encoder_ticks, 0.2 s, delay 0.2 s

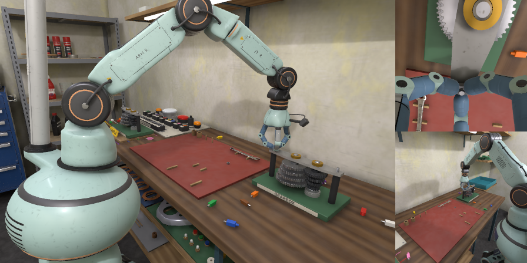R joints 39 39 82 6 53 171, 441 -364 929, 0 -1 -100, -84 54 -1, 8, tips 0 -11 132, 11 6 132, -10 6 132. Torso joints 276. Base. Camera -362 -630 1246, 76 58 -30, 61 -79 1
2488,2492,2980,2115,2649,3989,8,0,-11,132,11,6,132,-10,6,132,276,0,0,2048

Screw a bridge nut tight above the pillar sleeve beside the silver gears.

2489,2492,2982,2119,2646,3590,15,0,-15,132,15,8,132,-13,8,132,276,0,0,2048
